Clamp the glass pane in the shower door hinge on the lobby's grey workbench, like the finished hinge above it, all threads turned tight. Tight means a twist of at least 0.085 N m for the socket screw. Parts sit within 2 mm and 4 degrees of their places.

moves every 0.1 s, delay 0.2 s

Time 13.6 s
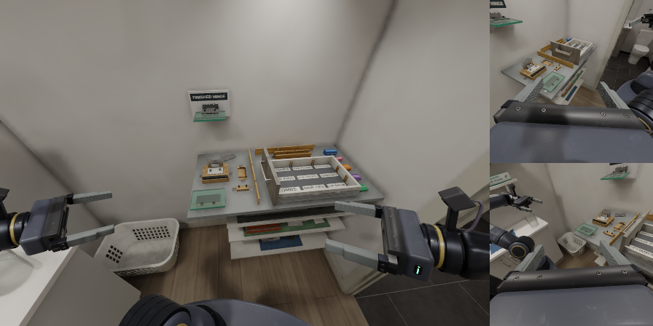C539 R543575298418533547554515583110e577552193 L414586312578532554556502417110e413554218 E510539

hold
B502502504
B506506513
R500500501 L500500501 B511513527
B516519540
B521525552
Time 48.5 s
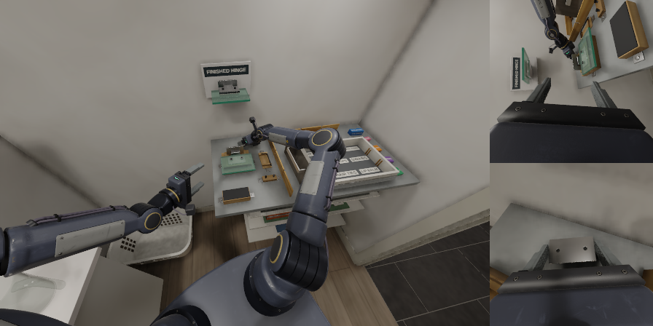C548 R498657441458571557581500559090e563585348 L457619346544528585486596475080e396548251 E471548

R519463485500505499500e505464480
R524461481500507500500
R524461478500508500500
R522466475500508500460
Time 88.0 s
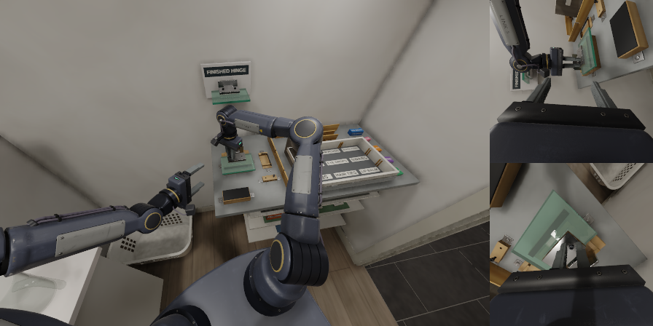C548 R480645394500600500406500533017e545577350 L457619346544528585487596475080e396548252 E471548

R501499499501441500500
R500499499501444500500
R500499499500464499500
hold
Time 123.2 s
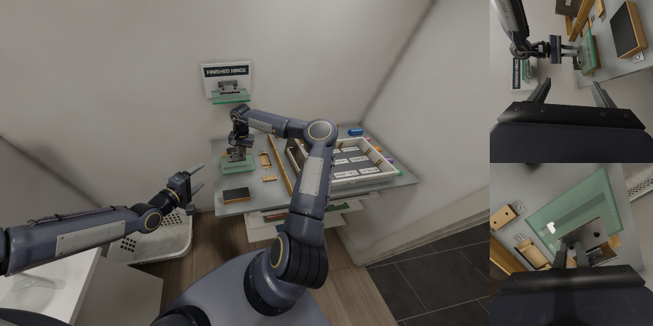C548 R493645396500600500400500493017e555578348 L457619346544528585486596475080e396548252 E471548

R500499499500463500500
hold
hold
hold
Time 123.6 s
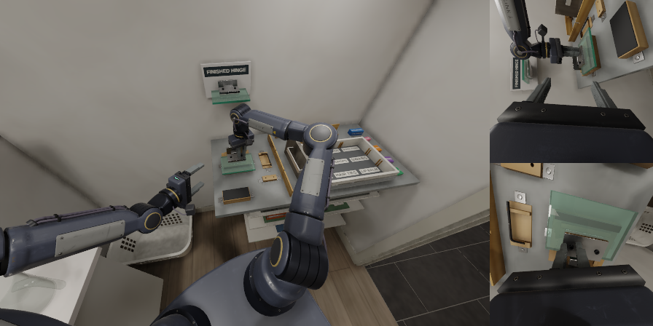C548 R493645396500600500412500452017e556581349 L457619346544528585486596475080e396548251 E471548

R500499499501500500483
hold
R500499498500500500500
hold
hold
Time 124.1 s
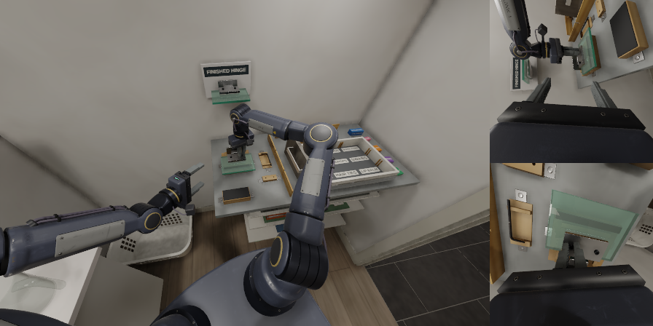C548 R493645396500600500413500451009e556581349 L457619346544528585486596475080e396548251 E471548

hold
R500499498500513500500
R500499498500535500500
R500499498500552500500
R500499498500558500500
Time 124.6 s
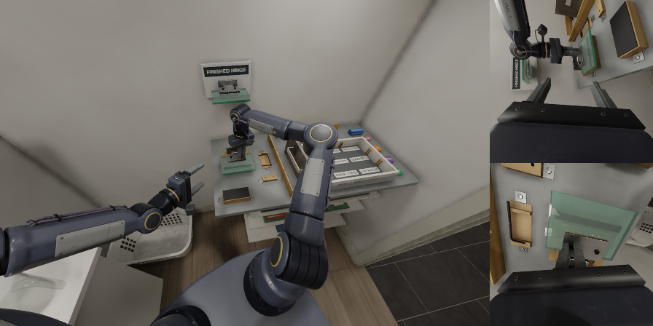C548 R493645396500600500404500473009e555579349 L457619346544528585486596475080e396548251 E471548

R500499498500559500500
R500499498500558500500
R500499498500560500500
R500499498500560500500
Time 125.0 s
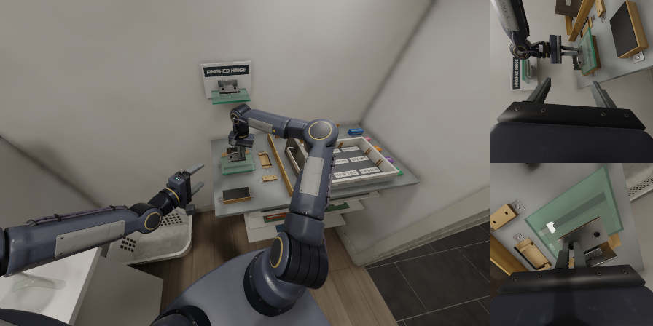C548 R493645396500600500410500543009e554575347 L457619346544528585486596475080e396548251 E471548

R500499498500559500500
R500499498500558500500
R500499499500559500500e495494498
R500499499500560500500
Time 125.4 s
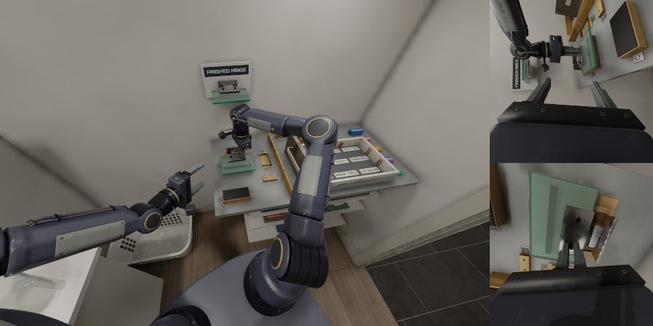C548 R493645396500600500474500597009e551571345 L457619346544528585487596475080e396548251 E471548

R500499499500559500500
R500499498501559500500
R500499498501560500500
R500499498500559500500
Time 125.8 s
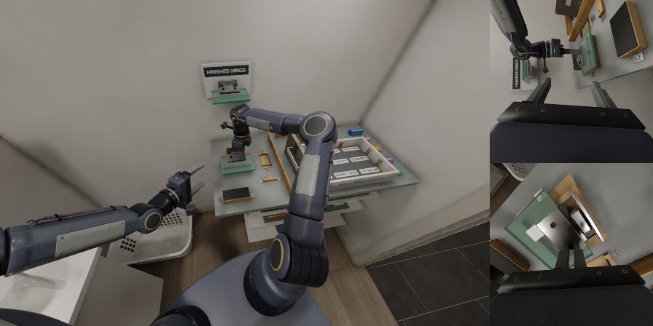C548 R493645396500600500556500583009e549567344 L457619346544528585486596475080e396548252 E471548

R500499498500559500500
R500499498500560500500
R500499498500560500500
R500499499500559500500
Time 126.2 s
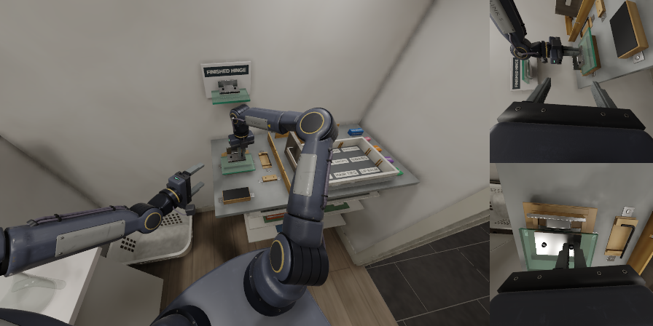C548 R493645396500600501599500513009e546563342 L457619346544528585487596475080e396548252 E471548

R500499499500559500500
R500499499500559500500
R500499499500560500500
R500499498500560500500
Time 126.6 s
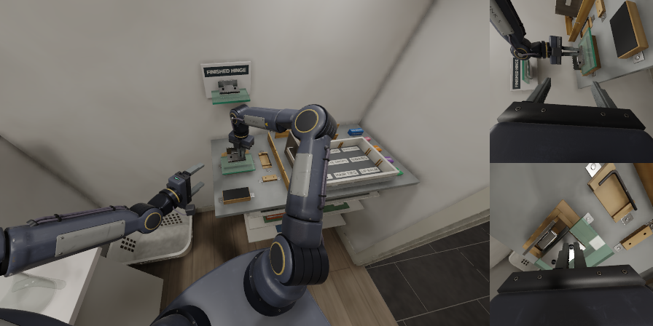C548 R493645396500600500575500434009e542560340 L457619346544528585487596475080e396548252 E471548

R500499498501560500500
R500499498501559500500
R500499498500559500500
R500499498500559500500
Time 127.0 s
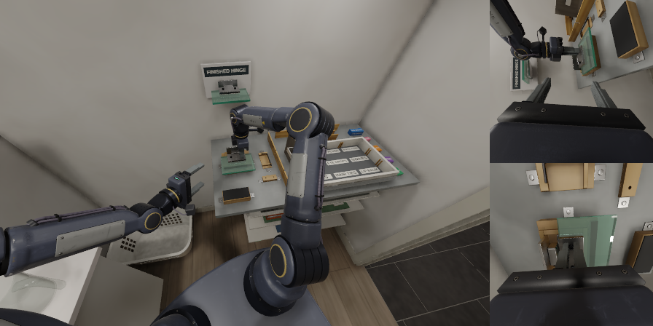C548 R493645396500600501499501400009e538557338 L457619346544528585487596475080e396548251 E471548

R500499498500547500510
R500499498500524500508
hold
hold
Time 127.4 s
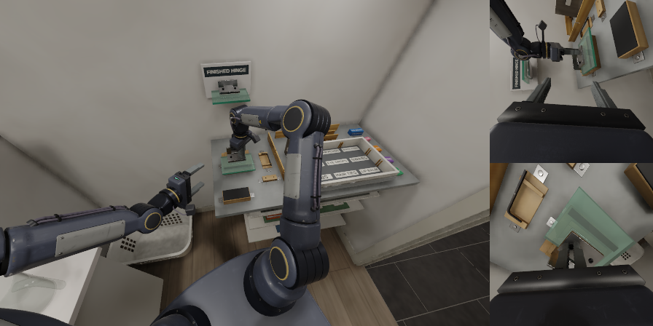C548 R493645396501600501433501426009e534555337 L458619346544528585487596475080e396548251 E471548

R500499499
hold
R500500500500487500500
R500499499500466500500
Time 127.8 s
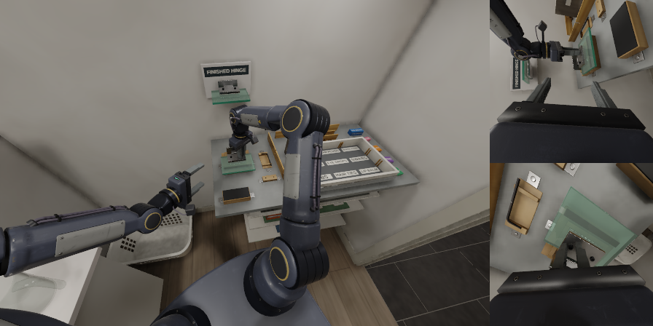C548 R493645396501600500432501427017e534555337 L457619346544528585487596475080e396548252 E471548

R500499499500450500500
R501499499500443500500
R501499499500442500500
R500498499500443500500
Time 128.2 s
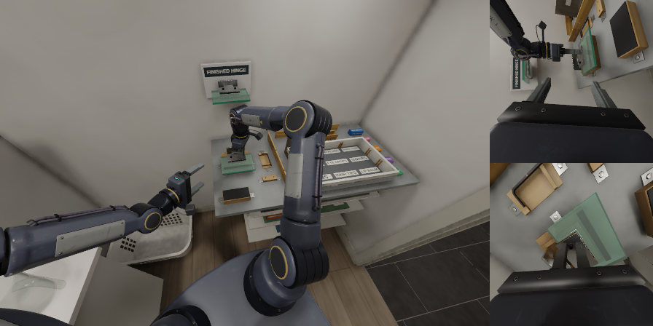C548 R493645396500600501487501401017e538557338 L457619346544528585487596475080e396548252 E471548

R500499499500443500500
R500499499500442500500
R500499499500442499500
R500499499500443499500
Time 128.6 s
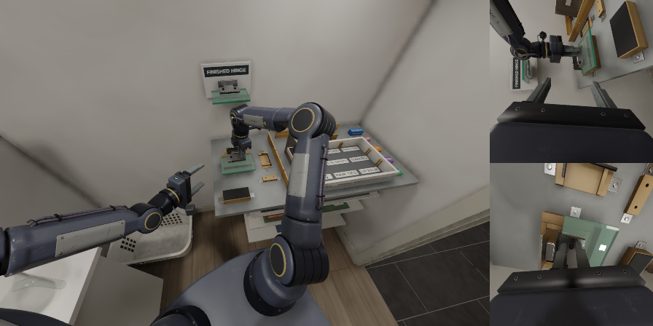C548 R493645396500600500572500430017e542560340 L457619346544528585487596475080e396548252 E471548

R500499499500442500500
R500499498500443500500
R500499498500456500500
R500499499500477500500
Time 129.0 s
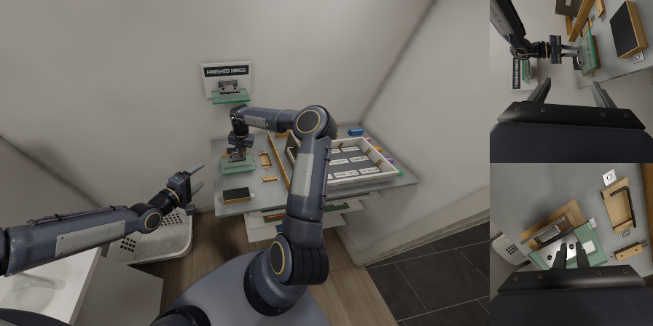C548 R493645396500600501600500504017e545563342 L457619346544528585487596475080e396548252 E471548

hold
hold
hold
R500499499500500500493
